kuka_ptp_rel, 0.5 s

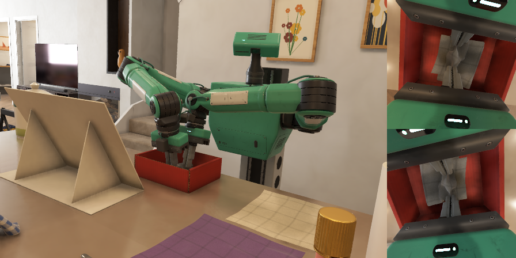R joints 111 14 -111 84 -57 82 62, 579 -10 961, -21 1 -98, 1 100 1, 2. L joints 106 18 -98 112 88 -83 93, 505 -8 960, 25 1 -97, -1 -100 -1, 2. Torso joints 552. Base. Camera 1337 578 1286, -81 -55 -20, -57 82 6

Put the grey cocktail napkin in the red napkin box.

R: PTP_REL {A1 -0.37, A2 -0.39, A3 -0.23, A4 -0.04, A5 -0.44, A6 -0.43, A7 0.02}
R: GRIP(0.0)
L: PTP_REL {A1 -0.54, A2 0.42, A3 -0.43, A4 0.45, A5 -0.82, A6 0.75, A7 -0.03}
L: GRIP(0.0)
SET_torso({t1 0.9})
